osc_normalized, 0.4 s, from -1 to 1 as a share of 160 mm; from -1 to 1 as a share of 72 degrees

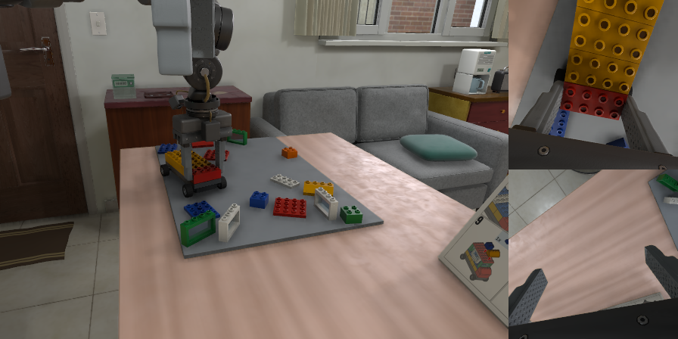R 456 -75 1162, 0 0 -100, 0 100 0, 110. L 398 328 890, 0 0 -100, 82 58 0, 62. Base. Camera 510 -375 1184, -1 92 -38, 100 2 2

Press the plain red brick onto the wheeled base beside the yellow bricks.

[0.000, 0.000, 0.000, 0.000, 0.000, 0.000, -1.00, -0.002, 0.005, -0.036, 0.000, 0.000, 0.000, 0.07, 0.000, 0.000, 0.000]
